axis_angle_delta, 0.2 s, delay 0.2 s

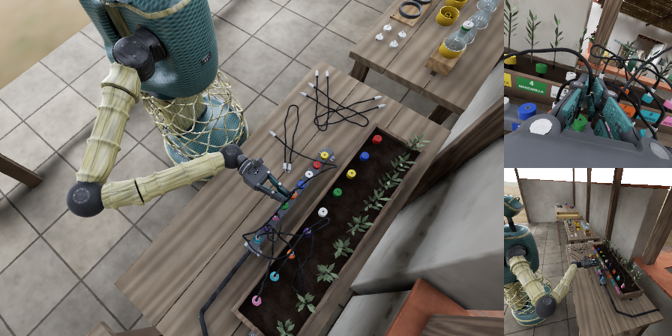R 780 -305 123, 100 -6 -5, -6 -100 0, 11. Camera 931 -605 1100, -28 30 -91, 81 59 -5

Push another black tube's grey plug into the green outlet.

position: 0.0 -0.1 -0.3; gripper: 0.0
